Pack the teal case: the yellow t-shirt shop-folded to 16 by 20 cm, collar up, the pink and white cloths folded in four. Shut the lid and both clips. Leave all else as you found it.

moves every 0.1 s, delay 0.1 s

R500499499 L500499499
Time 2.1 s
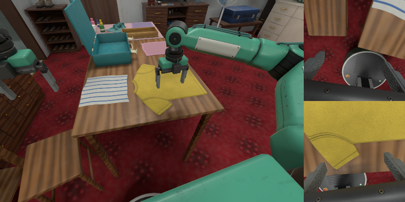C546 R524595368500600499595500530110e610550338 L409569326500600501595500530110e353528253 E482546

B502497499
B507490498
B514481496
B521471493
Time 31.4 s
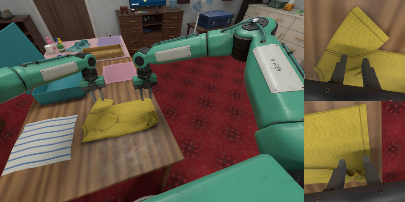C546 R495621371504599485595501530032e576536348 L430626374506598481595500530028e390553300 E482546

L502499489501500500507
L503499486502500501500
L503499485503500501504
L503500482503500501500
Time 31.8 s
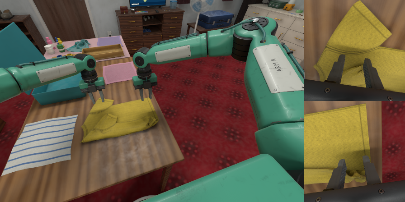C546 R496621371504599485595501530032e576536348 L431626370505599484595500530039e386551297 E482546

L504501480503500501504
L504501479503500501500
L505501479504500501506e488493490
L505501477504500501500
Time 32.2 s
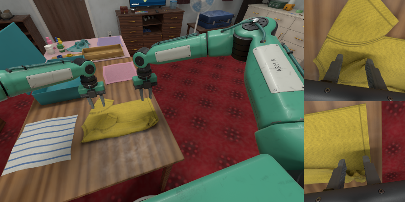C546 R496621371504599485595501530032e576536348 L432627362504599489595500530049e379549292 E482546

L505502476504500501505
L505503476504500501500
L505504476504500501506
L506504476504500501500
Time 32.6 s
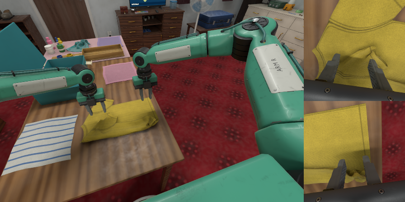C546 R496621371504599485595501530032e576536348 L435628352502600495595500530060e373547287 E482546

L506504476504500501500
L506507476503500501500e494498494
L506510477
L506512477
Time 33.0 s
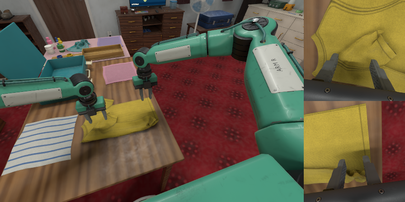C546 R495621371504599485595501530032e576536348 L437631342500600500595500530060e370546284 E482546

L505513479
L505513481
L506512482
L506507482
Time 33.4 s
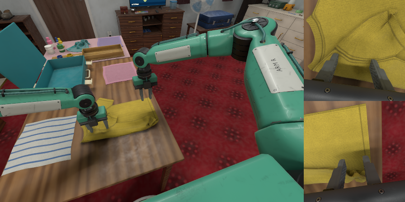C546 R496621371504599485595501530032e576536348 L439637333500600500595500530060e369549283 E482546

L506502482
L505499483e500498499
L505499485
L504499486
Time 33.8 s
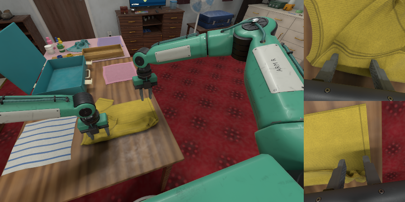C546 R495621371504599485595501530032e576536348 L442638326500600500595500530060e368548282 E482546

L503499488
L502500493
L501500497
hold
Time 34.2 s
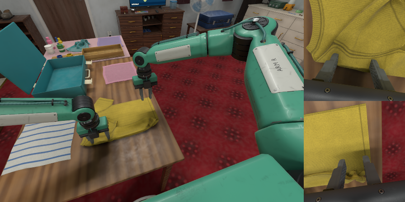C546 R495620371504599485595501530032e576536348 L443638322500600500595500530060e367548281 E482546

hold
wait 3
R500499502499500499500 L501490499
R499500505 L501482500500500500497
R499500506498500499500 L500481501499500500500
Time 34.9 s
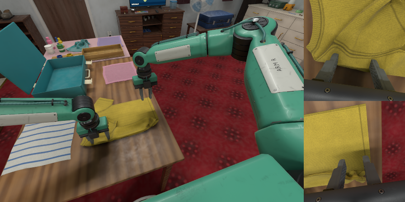C546 R495621372505599484595500530032e574537349 L443634323500600500595500530057e367546280 E482546

R499500507497500499497 L499484502499500500497
R498501508496500499500 L499488507498500500500
R498502509496500499500 L498492512497500500494e506496506
R498504509496500498500 L496494520497500499500e508498508
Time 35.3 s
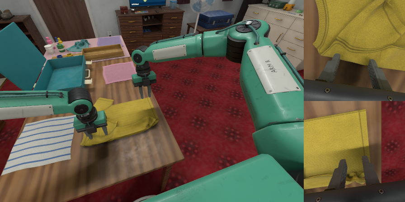C546 R495621375506598480595500530029e571539350 L442630325500600498595500530048e368544281 E482546

R499504510495500498500 L494495528497500499494
R499505510495500498500 L491496537497500499500
R498505510495500498500 L490496544497500499493
R498506509495500498500 L489496547497500499500e518507518
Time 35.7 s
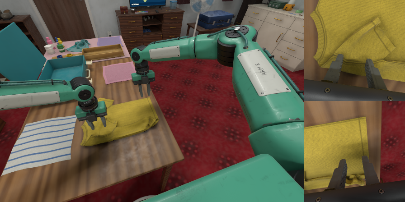C546 R494624380509596472595500530029e565544351 L439628339502600492595500530035e372546286 E482546

R498506508495500498497 L488496549497500499494e522508521
R499506507495500498500 L488497548497500499500e525509522
R499507506495500498500 L489499546497500499500
R500508505495501499500 L490501540497500499500
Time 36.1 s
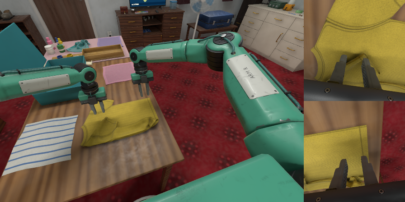C546 R493627384512593465595499530026e558549351 L434627360504599487596500530029e382549294 E482546

R500507505496500499500 L491502534497500499500
R500508504496500499500 L492506530497500499500
R499508502497500499500 L493510527497500499497
R500508501497500499500 L493511524497500500500
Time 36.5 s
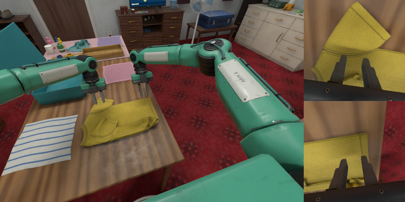C546 R493631386513590459595500530026e553554351 L430629375506598481596500530029e393556302 E482546

R500507502497500499500 L494511521497500500500
R500506501498500499500 L495510517498500500500
R500505500498500499500 L496508513498500500500
L498504507
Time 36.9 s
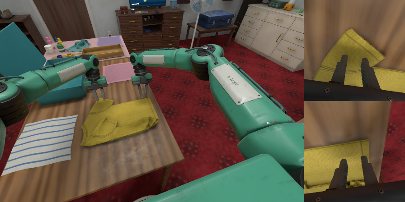C546 R493634387514588455595500530026e549558351 L428634384507597476595500530026e407563307 E482546

R500500499
hold
hold
hold
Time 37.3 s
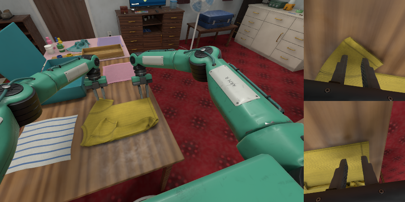C546 R493634387514588454595500530026e549558351 L427635385507597476595501530026e409564308 E482546

hold
L500499497
hold
L500499497
hold
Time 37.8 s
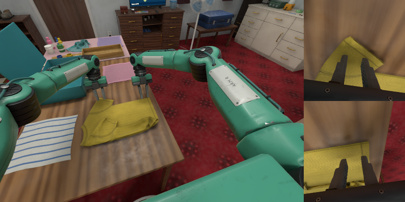C546 R492635387514588454595500530026e549558351 L427635385507597476596501530026e408564308 E482546

hold
R501503500 L500502499
R501507501 L499505500501499499500
R501509502 L499506500
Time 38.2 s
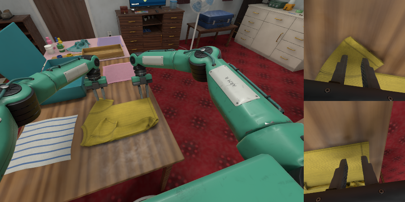C546 R493636388514588454595500530026e548559351 L427636385507597476595500530026e408565308 E482546

R501508502 L499505500
R501504500
L501500499
L500499498
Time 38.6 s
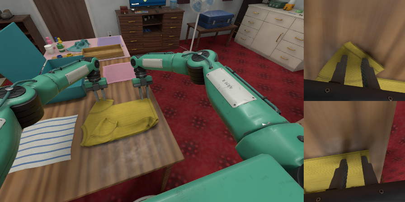C546 R493639389515588454595500530026e547561350 L427638386508597476595500530026e409566308 E482546

R500499499
hold
hold
R501500498 L500500498
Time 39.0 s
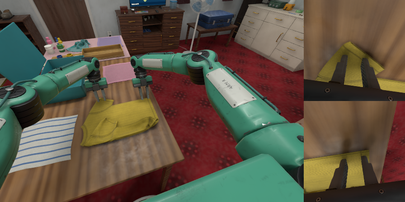C546 R493639389514588454595500530026e547561350 L427638386508597476595500530026e409566308 E482546

R501501497 L501501497
R501502497 L501502497
R500502497 L500502497
R500502497 L500503497
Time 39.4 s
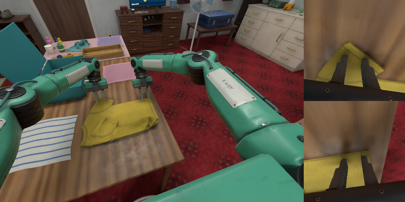C546 R493640388515588454595500530026e548562351 L427639386508597477595500530026e409566308 E482546

R501502497 L500503497
hold
R501502498
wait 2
R500502498500500500497 L500503497500500500497
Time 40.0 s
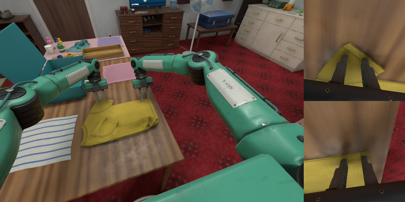C546 R493640388514588454595500530026e548562351 L427640386508597477595499531026e409567308 E482546

hold
R499502498500500500496 L500503497499500501496
R498502498 L500502498
R498502498500500500496 L500502498500500500496
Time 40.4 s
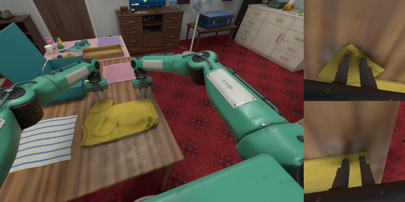C546 R493640388514588454595500530020e547562351 L427640386508597477595500531019e409567308 E482546

R498502497 L500503497
R498502497500500500496 L500503497500500500496
R498502498
R498502498500500500497 L500502498499500500497
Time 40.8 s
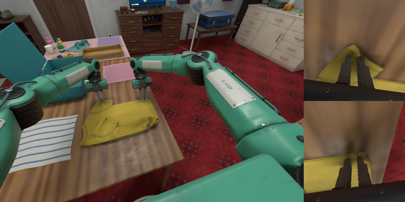C546 R492640388515588454595500530012e547562351 L427640386508597477595499531012e408567308 E482546

hold
R498503498500500500497 L500503497500501500497
R498502498
R497502497
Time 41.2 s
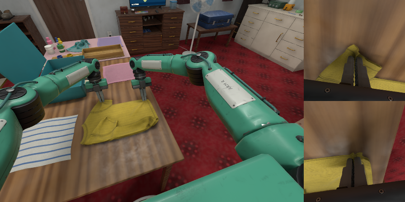C546 R491640388515588454595500530002e546562351 L427640386508597477595499530004e408567308 E482546

hold
R498502498
hold
hold
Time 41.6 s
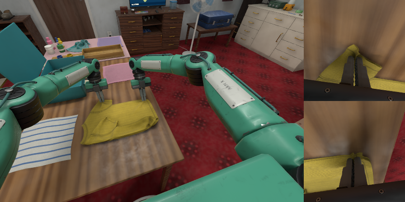C546 R491640387515588454595500530002e546563351 L427640386508597477595499530004e408567308 E482546

R499503498
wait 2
R499502497 L500500495
R500500496 L501497492
R500499495503500501500 L502494491501500501500
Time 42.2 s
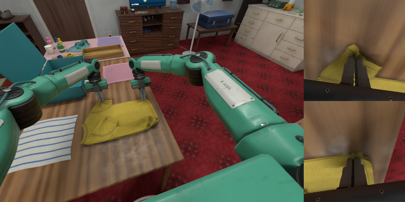C546 R491640387515588454595500530002e546562351 L427639384508597477595499530004e406566307 E482546

R500498495505500502500 L503490490504499502500
R501496495508500503500 L503488489506499502500
R501494495510500503500 L503488488507500502500
R501494496511500503500 L503488489509500503500
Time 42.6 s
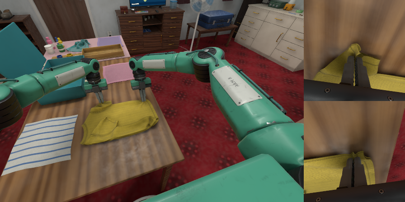C546 R491639385511593466595499530002e555557351 L429634380504599487595500530004e395560303 E482546

R501494496511500504500 L503488489510500503500
R501494496512500504500 L503487488510500503500
R501494496512500504500e516485499 L504487487510500503500
R501493495513500505500e516482498 L504486487510500503500e483482488
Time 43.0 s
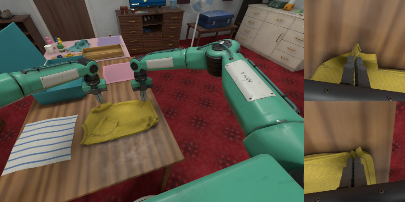C546 R491637384506598483595500530002e564551351 L430629375499600502595500531004e385553296 E482546

R501493495514500505500e517485498 L504486486510501503500
R501493495514500504500 L505485486511500504500
R501493495514500505500 L504485486512500504500
R501493495515500505500 L504484486512500503500
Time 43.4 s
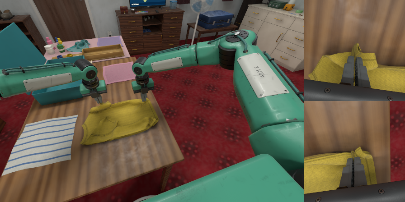C546 R491635382500600502595500530002e572544350 L432624370494598517595500530004e378545291 E482546

R501494494515500505500 L505484485512500503500
R501493494515500505500 L505485485512500504500
R502494494515500505500e509487496 L505487485512500504500
R502494494515500505500 L504491485512500504500
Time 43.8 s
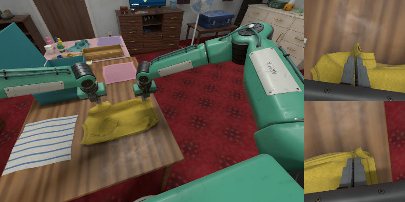C546 R492632380492596527595500530002e577538348 L434617363488592537595500530004e373540286 E482546

R502496494515500505500 L504495485512500504500
R502498494515500504500 L504500485512500504500
R501499493515500505500 L505504485512500504500e499501499
R501500493514500505500 L505508485512500504500
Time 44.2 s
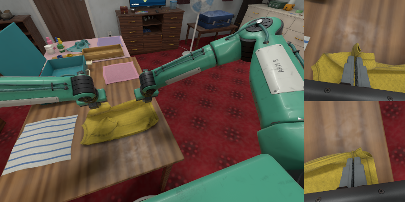C546 R493631377486588545595500530002e581537347 L436618358484584551595500530004e371539283 E482546

R502501493514500505500 L505510485512500504500
R502501493514500505500 L504512485512500504500
R502501494514500504500e501513502 L504511486511501504500
R502501494514500504500 L505511486511501504500
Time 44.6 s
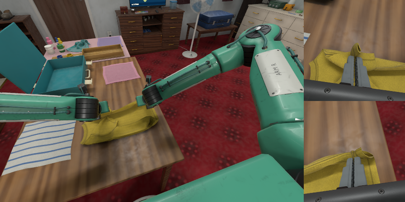C546 R493632375480576562595500530002e583542348 L438622352479573565595500530004e371544284 E482546

R502501494513500504500e504523502 L505509487511500504500
R502501494513500504500e507531501 L504510486510500504500
R502501494512500504500 L504509488510500503500e504515506
R502501494511500504500 L503508488509500503500e507514507
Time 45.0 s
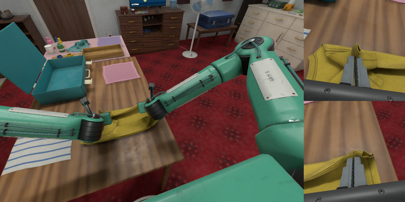C546 R494632372476562575595500530002e585551348 L439626347476561576595500530004e372551287 E482546

R501500495509500504500 L504507488507500502500
R501502495505500502500 L503508490504500501500
R501500496 L502507491
R501500496 L502507491
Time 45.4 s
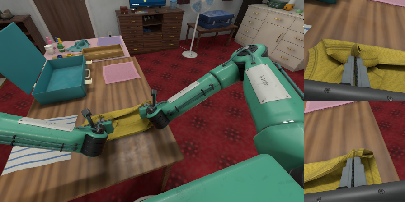C546 R495633371474554580595501530002e584556349 L441630343475555580595500530004e374556288 E482546

R501501496 L502506492
L502503495
hold
hold
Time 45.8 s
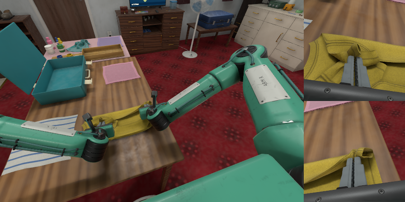C546 R495634370474554580595500530002e585556349 L441632341475555580595500530004e374558289 E482546

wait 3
L499499500
hold
L500499500
hold
hold
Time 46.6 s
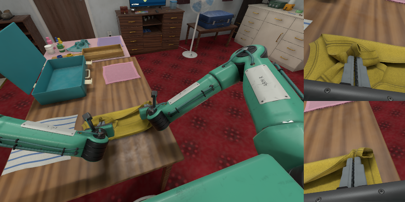C546 R495634370474554580595500530002e585556349 L441632341475555580595500530004e374558289 E482546

R501498497 L501499496
R502497494500500500518 L502498492500500500516e503498502
R504497492 L503497489
R506498491501500500519 L504497488500500500524
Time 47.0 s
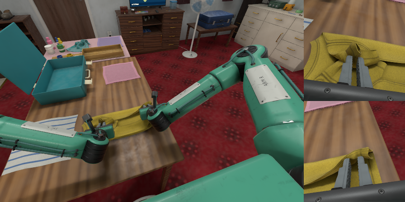C546 R496633368474554580595500530020e585556349 L442632339475555580595500530020e375558289 E482546

R508499489 L505499485
R509498488e510508497 L505499483
R509497485e515513496 L506498480
R507496484499500500500e511512496 L507497480
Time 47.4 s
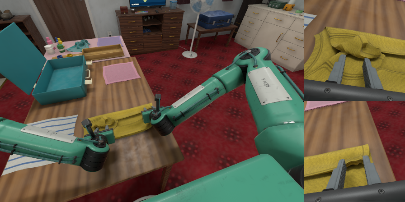C546 R500632362474554580595500530033e589559347 L444631331475555580595500530033e375559290 E482546

R506495485497500499500e507501498 L505497484497500500500
R504495487494500498500 L503496488494500498500
R505494487491501496500 L501494488491500497500e494488495
R505493486488500496500 L501493487489500496500
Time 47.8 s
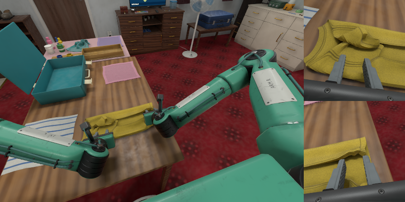C546 R502631357476561575595500530033e592557346 L446629326476562575595501530033e374558289 E482546

R505491486486500495500 L501492487486500495500
R504490487485500495500 L500491489484499495500
R502488490484500494500 L498488491483499495500
R501487494483500494500 L497487493483500495500e487476485
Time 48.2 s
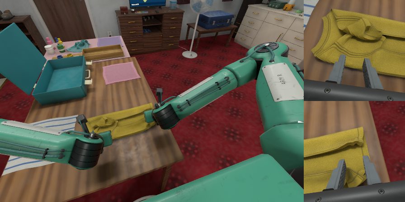C545 R503626352483580557595499530033e595550345 L445625321482581556595501530033e369551284 E482546

R500485495482500494500 L496487495483500494500
R500485495482500494500e500477497 L495486497483500494500
R500485495483500494500e498481498 L495486499483500495500
R499485496484500495500e498485498 L494486500484500495500
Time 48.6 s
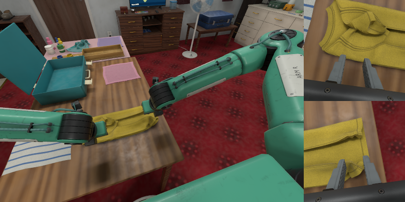C545 R503621351489592538595499530033e596541344 L443621320488592537595501530033e365543278 E482546

R500486496485501496500 L494487502485500495500
R500486497487501496500 L494488503487500496500
R499488498489500496500 L495489504490500497500
R499491498492500497500 L496491503492499498500
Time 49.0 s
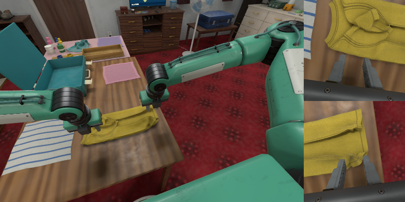C545 R502615350495598517596500530033e595537343 L441615322494598517595500530033e362540274 E482546

R500494498495500498500 L497495502495499498500
L499498500
hold
hold
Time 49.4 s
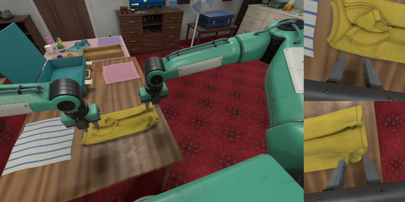C545 R502614350496599514596500530033e594536343 L440614322496599514595500530033e362539273 E482546

hold
hold
R500500499
hold
R501500499
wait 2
R495502496499500500496 L499500509499500500497
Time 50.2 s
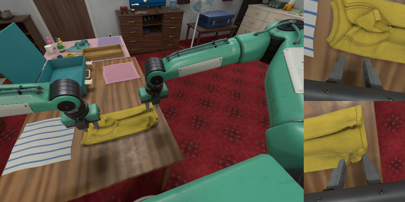C546 R503614350496599514596499530033e594536343 L440614322495599514595500530033e362539273 E482546

R490505493498500500491 L498501519497500499494
R487508491496500499500 L498504528495501498500e511504514
R485510490495500499492 L497507533493501498495
R484514489494500499500 L496510536493500498500
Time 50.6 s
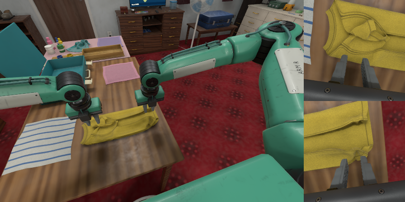C546 R497618346497600508596500530016e588538346 L439616336498600505596500529022e366541279 E482546

R485516489494500498495 L495514538493500498496
R487517490495499498500e479510507 L495516538492500498500
R488518491496499499500e481508505 L495517536491500497500
R491519493497500500500 L495519531491500497500e522517521
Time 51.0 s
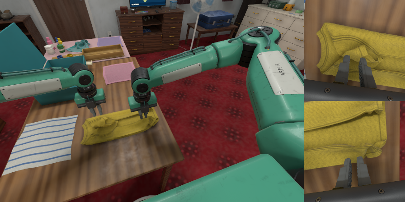C546 R491625342500600501595500530011e579542349 L437623350501600494596501529018e374548288 E482546

R493519494 L495521526491500497500
R495515496 L496518520493500498500
R497512497501500500503 L498516514495500498500
R499506497 L499509507497500499500
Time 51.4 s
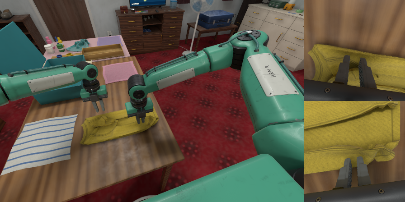C546 R489632341500600500595500530014e576545350 L435630360505598482596500529018e382554294 E482546

R500501498500500500495
hold
hold
hold
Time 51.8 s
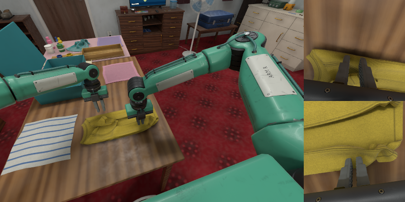C546 R489632340500600500595500530008e575546350 L435631361506598481596500529018e382555295 E482546

hold
R503502500 L500502496
R506505501 L501504492
R508506501 L502505489
R509507501 L503504488501499500500
